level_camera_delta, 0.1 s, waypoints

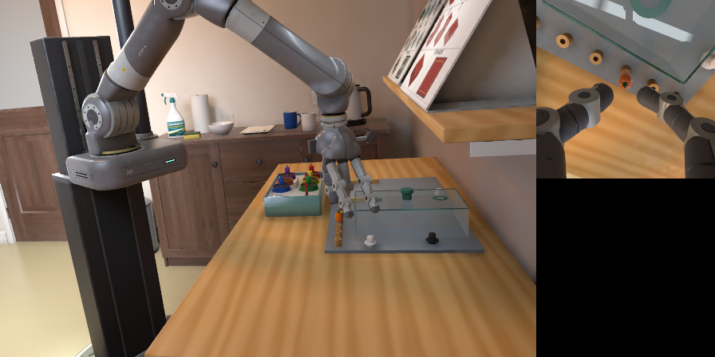R 137 331 986, 0 100 2, 26 2 -96, 23, tips 0 -25 176, 30 125 157, 0 22 178, -30 124 157. Base. Camera 422, -2 26 97, 100 9 0

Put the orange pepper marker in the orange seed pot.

R500520501500500500499t500500500i500500500m500500500r500500500 B500500500
